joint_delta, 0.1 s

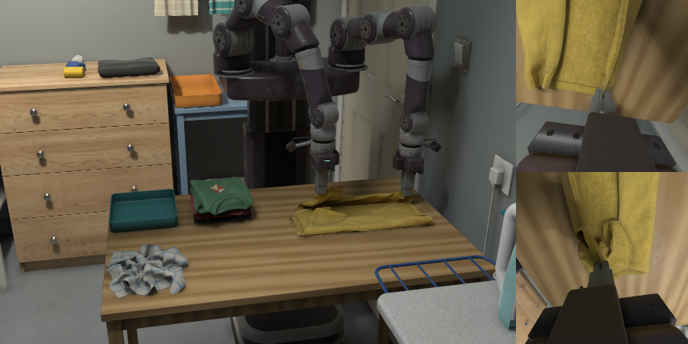R joints -29 40 52 64 0 24 -61, 409 5 85, -1 -1 -100, 100 0 -1, 3. L joints 15 75 -10 116 2 0 -107, 392 279 45, -1 0 -100, -100 0 1, 3. Torso joints 841. Base. Camera 1926 -461 792, -91 17 -38, 19 98 -1

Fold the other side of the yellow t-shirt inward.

R510542480464498512493502 L497511498483495509508503 B500500500
